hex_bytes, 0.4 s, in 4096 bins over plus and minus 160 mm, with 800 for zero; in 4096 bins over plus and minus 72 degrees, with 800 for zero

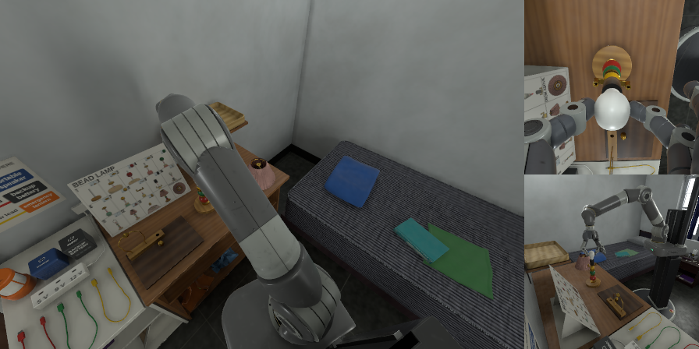R -302 608 612, 0 100 0, 68 0 -73, 36, tips 0 -31 175, 30 95 176, 0 29 177, -30 97 176. Base. Camera 1649, 0 73 69, 100 0 0

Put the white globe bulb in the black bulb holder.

8008008008007FF80FBC580070F84580080080080097387D800800800800800800
